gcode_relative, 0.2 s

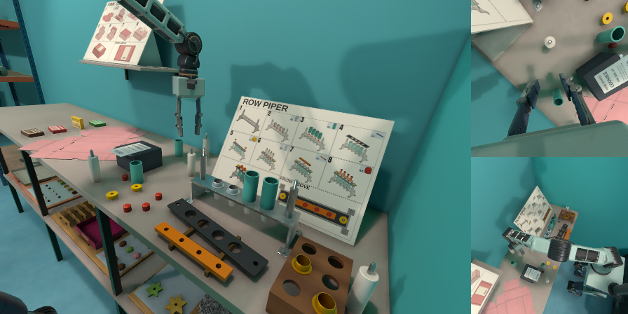R 634 86 945, 0 -1 -100, -91 41 0, 52. Base. Camera 89 -453 1165, 79 48 -39, 54 -83 8

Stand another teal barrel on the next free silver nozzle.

G91 G1 X16.4 Y41.1 Z-8.7 A0.3 B0.1 C-2.7 S51.6
